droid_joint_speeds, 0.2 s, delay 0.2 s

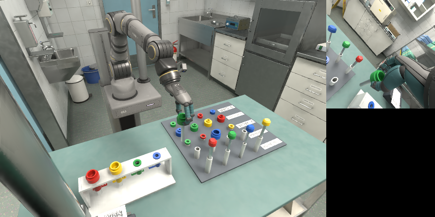R joints -1 19 9 85 -11 36 12, 598 82 249, 7 1 -100, 100 5 7, 29, tips 13 18 104, 18 59 105, 3 60 105. Torso joints 573. Base. Camera 972 -144 595, -75 32 -58, 41 91 -3

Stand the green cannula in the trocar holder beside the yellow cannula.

[0.31, -0.02, -0.18, 0.08, 0.12, -0.07, -0.09, 0.83, 0.000, 0.000, 0.000, 0.000, 0.000, 0.000, 0.000, 0.000, 0.000, 0.000, 0.000, 0.000, 0.00]
